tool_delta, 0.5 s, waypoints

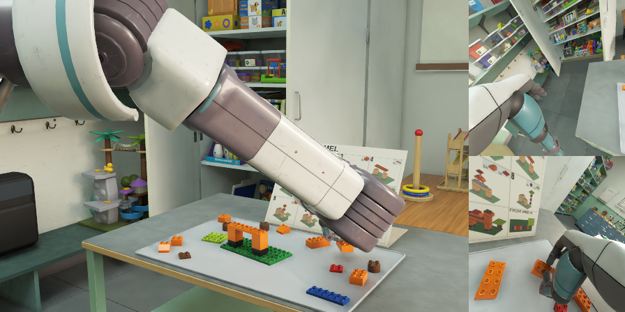R 294 471 1250, 6 100 -1, 100 -6 1, 6, tips 24 39 133, 26 76 135, 8 55 83. L -436 57 1384, 0 100 0, 14 0 -99, 119, tips 22 14 152, 30 -130 154, 6 -130 154. Camera 522, 0 18 98, 100 1 0

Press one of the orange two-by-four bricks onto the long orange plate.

R514389460496498463494t501505498i501494498m501501496 L500500500
